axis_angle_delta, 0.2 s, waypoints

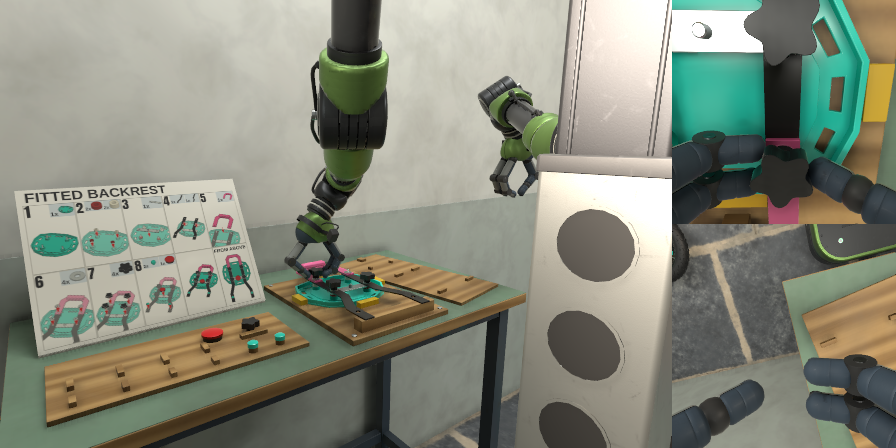R 307 -426 223, 0 0 -100, 15 99 0, 23, tips 0 -20 129, 12 20 131, -12 20 131. L 514 9 45, 0 0 -100, 11 99 0, 25, tips 0 22 128, 12 -19 130, -12 -20 130. Base. Camera -286 511 355, 80 -56 -19, -57 -82 0

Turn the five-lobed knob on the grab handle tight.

right position: 0.0 0.0 0.0; gripper: 2.3; thumb: 0.0 0.1 0.0; index: 0.0 -0.1 0.0; middle: 0.0 -0.1 0.0
left position: 0.1 -0.1 0.0; rotation: 0.00 0.00 -1.00 37.0; gripper: 1.0; thumb: 0.0 -0.6 -0.2; index: 0.0 0.4 -0.2; middle: 0.0 0.5 -0.3
base: 0.0 0.0 0.0
